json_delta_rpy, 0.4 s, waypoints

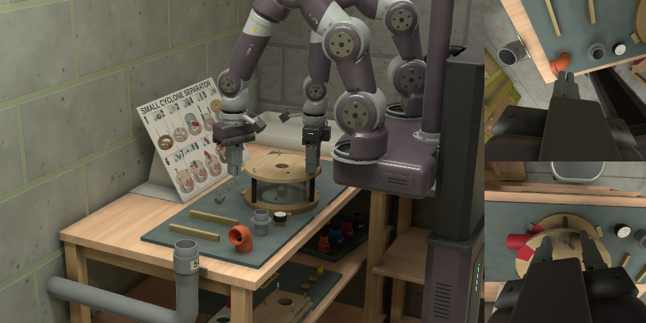R 288 -87 138, 0 0 -100, -22 97 0, 49. L 364 232 216, 0 0 -100, -48 -88 0, 2. Base. Camera -494 1801 876, 44 -83 -34, -88 -47 0

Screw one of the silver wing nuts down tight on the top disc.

{"right": {"position": {"x": 0.0, "y": 0.7, "z": 0.2}, "rotation": {"roll": 0.3, "pitch": -0.3, "yaw": -0.1}, "grip": 0.10}, "left": {"position": {"x": 0.1, "y": -0.1, "z": 0.0}, "grip": 0.07}, "base": {"forward": -0.1, "left": 0.1, "turn_left": 0.0}}
